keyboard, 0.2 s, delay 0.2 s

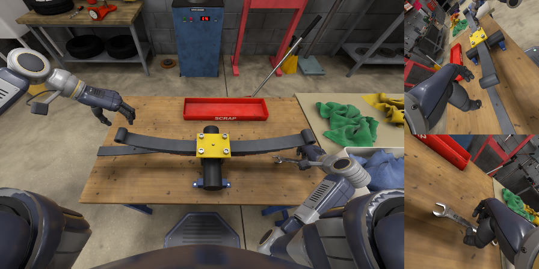R 427 621 281, 1 100 7, 15 -7 99, 17, tips 17 24 107, 17 69 107, 6 44 74, -10 40 66, -21 39 60. L -289 414 332, 0 100 0, -99 0 -17, 58, tips 15 -10 125, 23 -84 125, 7 -83 125, -10 -41 66, -21 -39 59. Base. Head 0 56. Camera 644, 0 83 56, 100 0 0

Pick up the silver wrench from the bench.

R> f5 x1 L> x1
